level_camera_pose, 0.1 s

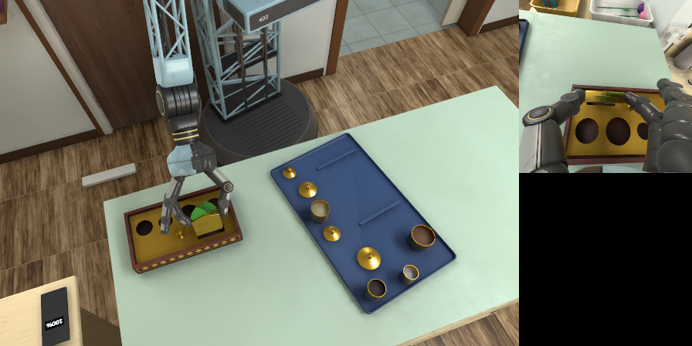R -164 839 407, 17 67 -72, -95 -8 -30, 65, tips 0 -46 176, 30 95 176, 0 42 178, -30 94 177. Camera 948, -3 85 53, 100 3 0
R459710352517567428405492470065t500500500i500500500m500500500r500500500

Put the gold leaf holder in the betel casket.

R459710352516567428405491471050t500513498m500481497
